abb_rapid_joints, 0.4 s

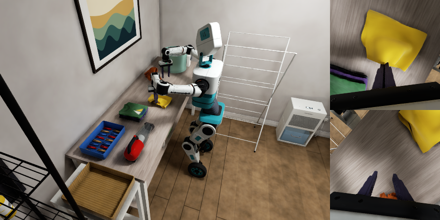R joints 99 35 -85 94 98 -100 -69, 475 -155 133, -1 0 -100, 77 64 -1, 52. L joints 112 43 -113 107 -76 78 -2, 436 195 61, -2 0 -100, -88 -47 1, 3. Torso joints 334. Base. Camera -154 1512 1111, 28 -73 -62, -93 -36 0
T_ROB_R: MoveAbsJ [98.6,34.7,-85.0,94.0,98.1,-99.6,-69.2], vmax, fine, tool0;
T_ROB_R: g_MoveTo 52.0;
T_ROB_L: MoveAbsJ [111.7,42.8,-113.4,107.3,-76.3,78.3,-2.2], vmax, fine, tool0;
T_ROB_L: g_MoveTo 2.6;
Set_torso [333.8];
Set_base [0.0,0.0,0.0];

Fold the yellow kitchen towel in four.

T_ROB_R: MoveAbsJ [98.5,34.7,-85.1,94.1,97.9,-99.5,-69.2], vmax, fine, tool0;
T_ROB_L: MoveAbsJ [114.7,45.3,-114.6,108.4,-74.7,79.1,5.2], vmax, fine, tool0;
T_ROB_L: g_MoveTo 0.7;
Set_torso [335.2];
Set_base [-0.1,0.0,0.0];
